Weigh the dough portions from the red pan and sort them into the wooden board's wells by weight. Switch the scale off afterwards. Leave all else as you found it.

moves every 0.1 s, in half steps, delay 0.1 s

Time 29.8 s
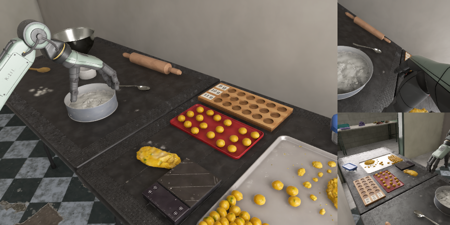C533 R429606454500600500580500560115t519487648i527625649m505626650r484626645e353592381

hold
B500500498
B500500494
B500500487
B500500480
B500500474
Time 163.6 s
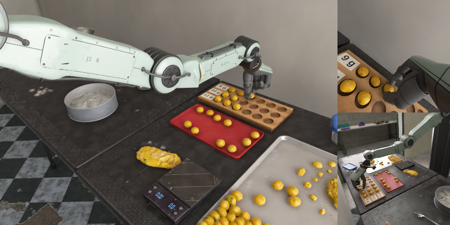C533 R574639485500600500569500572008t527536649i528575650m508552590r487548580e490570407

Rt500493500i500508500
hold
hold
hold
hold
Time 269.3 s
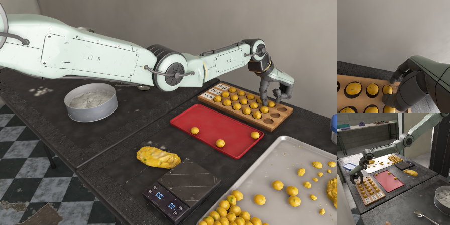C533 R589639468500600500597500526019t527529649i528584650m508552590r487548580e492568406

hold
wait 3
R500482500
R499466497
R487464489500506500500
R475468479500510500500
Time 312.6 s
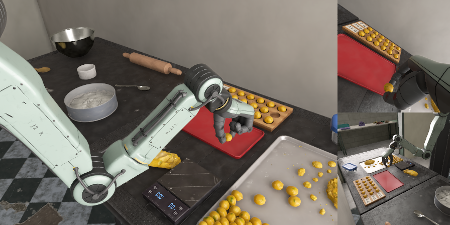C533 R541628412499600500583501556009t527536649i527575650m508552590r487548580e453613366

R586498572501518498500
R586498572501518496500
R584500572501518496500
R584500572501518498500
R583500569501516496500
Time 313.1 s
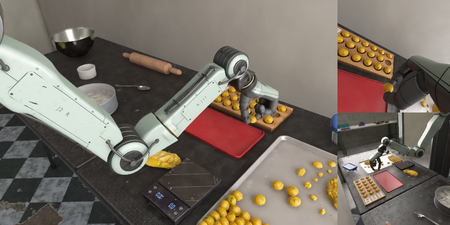C533 R565628432499600499591502541009t527536649i527575650m508552590r487548580e472602380

R579500566501514496500
R569506558501512498500
R563512552501510496500
R551526542501508496500
R535538528501506498500
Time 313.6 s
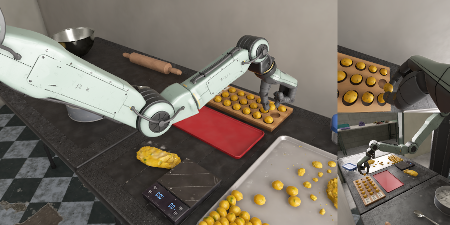C533 R584630449499600499595501531009t527536649i527575650m508552590r487548580e486586393

R518542514503504499500
R507538504
R503526499
hold
hold
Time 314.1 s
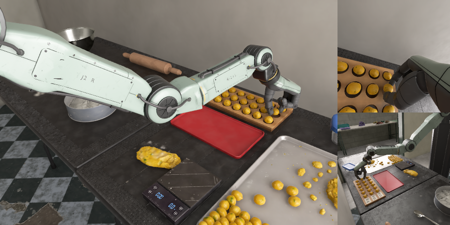C533 R588639452499600500596501528009t527536649i527575650m508552590r487548580e487583394

hold
Rt500493500i500509500
hold
Ri500507500
hold
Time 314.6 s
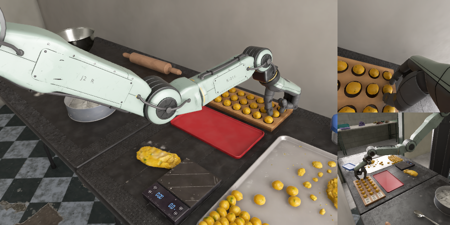C533 R588639452500600500596500528018t527530649i527583650m508552590r487548580e487583394

hold
hold
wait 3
R500482500
R500464500
R500458500
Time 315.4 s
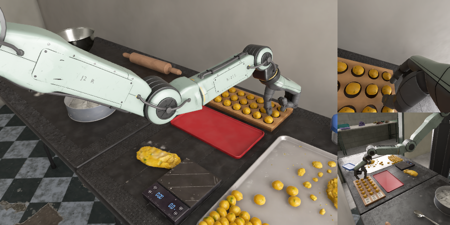C533 R588635452500600500596500528020t527529649i527584650m508552590r487548580e487583394

R498466499
R500482500
hold
R500500500
hold
Rt501500500i500501500
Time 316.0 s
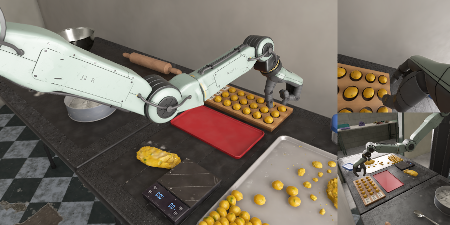C533 R588630452500600500596500528020t527529649i527584650m508552590r487548580e487583394

Rt516506500i501512501m500500506r500500501
Rt545532488i502541497m498513537r500499518
Rt555556470i505569481m497565560r496531556
Rt536573452i506567471m498617534r492592556
Rt496569449i505545471m500616493r492617521
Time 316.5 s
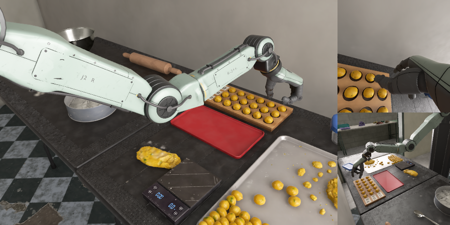C533 R588630452500600500596500528032t587580622i532650636m504613652r483577637e487583394

Rt482545466i503521482r495596480
Rt488518486i500504496m501513490r499534483
Rt497500501i496491509m500492507r500507494
Rt499482512i489454530m499444525r501471517
Rt488466516i490416532m500395500r504420515
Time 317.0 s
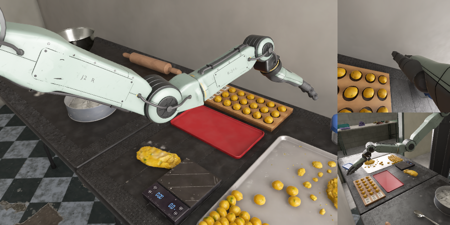C533 R588630452500600500596500528021t570618595i529655632m505662640r478661628e487583394

Rt474452510i495403517m502393462r508389475
Rt462449496i499436502m503433443r507414444
Rt472465493i499472496r505463446
Rt483479495i499495499r501494475
Rt491494495i500499500m500499493r500499492
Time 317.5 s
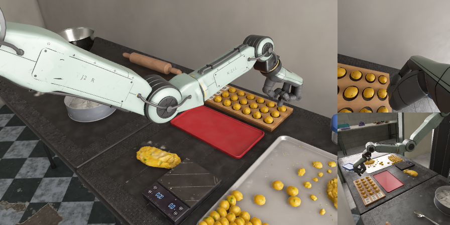C533 R588630452500600500596500528000t532556600i522565651m508553594r487548585e487583394

R498498499r500500495
R488492492t498498498i500498500
R477488482500496500500i500497499
R459488470501492498500i501495499
R442492458501490498500t499499499
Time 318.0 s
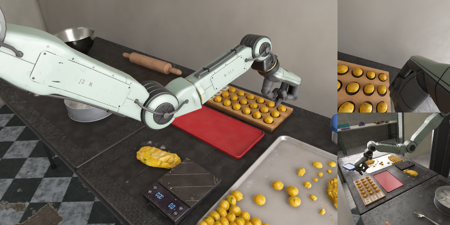C533 R583628448501600501595499531000t528553597i523560650m507553590r487548580e483589390

R430496450500488500500
R425498446499484502500
R421500440500482500500
R415502438500480500500
R413502438499478502500
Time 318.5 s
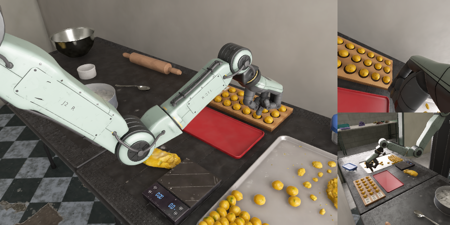C533 R561627433502600501589497545000t527552597i524557649m507553590r487548580e466606377

R414500436499478502500
R414502436500478500500
R414502436502476501500
R414502436501476503500
R414502436499476502500
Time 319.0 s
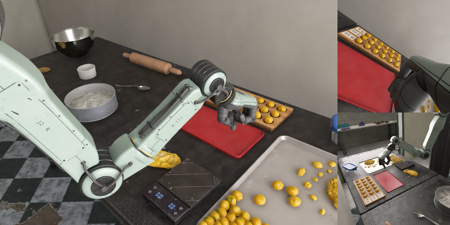C533 R537627415503600503577496563000t527552597i524557649m507553590r487548580e447615363

R413502438499476502500
R414500436500476500500
R416500437500476500500
R414502436499476502500
R414502436501476503500
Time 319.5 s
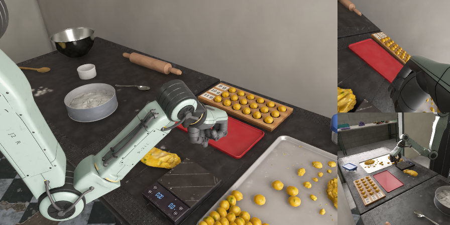C533 R513627398504600504561494579000t527552597i524557649m507553590r487548580e426619354

R414502436501478503500
R414502436499480502500
R415502438500482500500
R422504443499484502500
R432508450499486502500
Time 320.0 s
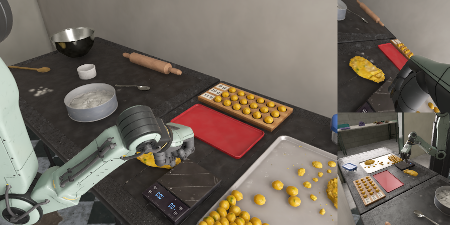C533 R490627381504600507546492588000t527552597i524557649m507553590r487548580e406618354

R449512462499490502500
R466514474497494501500
R483512486
R494506494
hold
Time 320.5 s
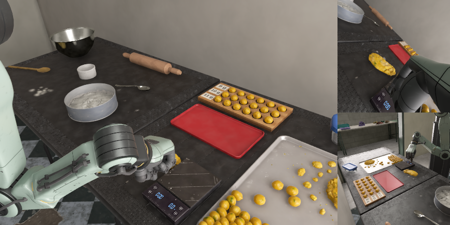C533 R482630375504600506541493591000t527552597i524557649m507553590r487548580e399617358

hold
R502502501
R500514500
R500524500
R500528500
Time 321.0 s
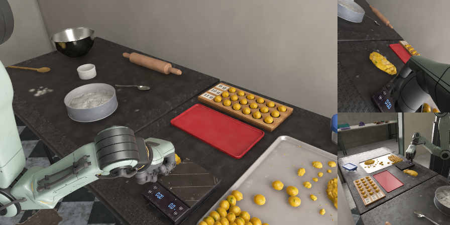C533 R482633375503600506541493591000t527552597i524557649m507553590r487548580e397616358

R500526500
R500524500
R500518500
hold
R500504500
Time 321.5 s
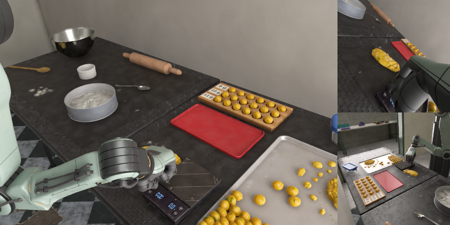C533 R482638375503600506541493591000t527552597i524556649m507553590r487548580e395616359

Ri499502501
hold
R500502500
R501492498
R502478501i499500500
R510460503500504500500i500501500
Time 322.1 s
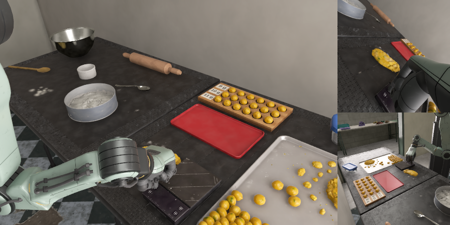C533 R482637375503600506541493591000t527553596i523558649m507553590r487548580e396616359

R519448506500508500500i500499500
R538444512500514500500
R553444519501516503500
R554450520502516501500
R547460517500514500500
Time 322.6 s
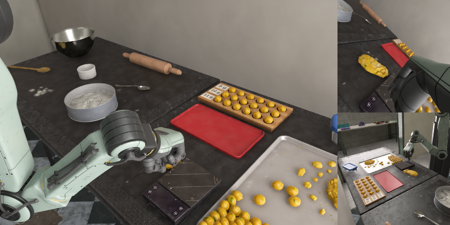C533 R491622378503600506551493586000t527553596i523557649m507553590r487548580e412619354

R534470513500508500500
R522480509501504498500
R513490504
hold
hold
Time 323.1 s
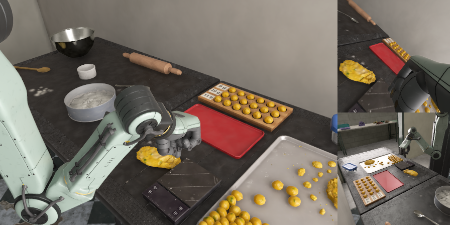C533 R499616381504600505556493582000t527553596i523557649m507553590r487548580e420619353

hold
hold
Ri500501500
Rt500501509i499510503m500500505r500500501
Rt498491534i499533505m499506526r500499515
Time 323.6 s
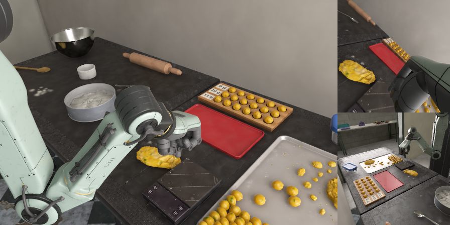C533 R498616381504600506556493583000t527553598i523560650m507552591r487548580e420619353

Rt495462551i500553503m498533551r498509543
Rt494440541i503551498m498563552r497553562
Rt495447518i504535496m499559532r495572548
Rt497467500i503520495m500537509r499560521
Rt499487497i503511497m500519500
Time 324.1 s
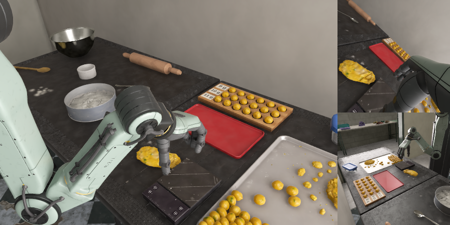C533 R498616381504600506556493583104t520493649i526617652m505616650r482612647e420619353

Rr501514498
hold
hold
hold
hold
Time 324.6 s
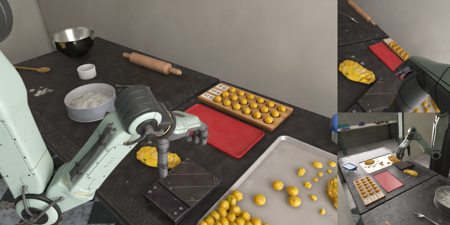C533 R498616381504600506556493583115t520487647i527623650m505626650r483626645e420619353

hold
hold
hold
hold
hold
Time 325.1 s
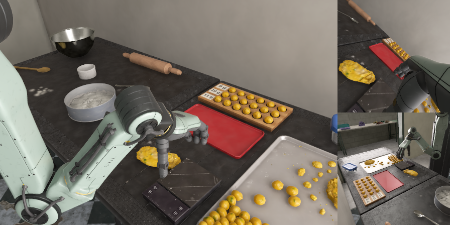C533 R498616381504600506556493583115t520487647i527623650m505626650r483626645e420619353

hold
hold
hold
hold
hold
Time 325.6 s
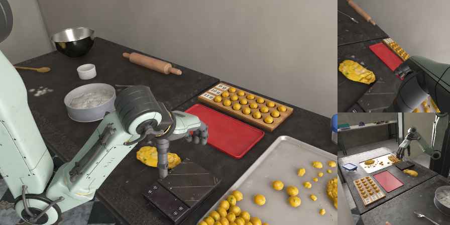C533 R498616381504600506556493583115t520487647i527623650m505626650r483626645e420619353

done
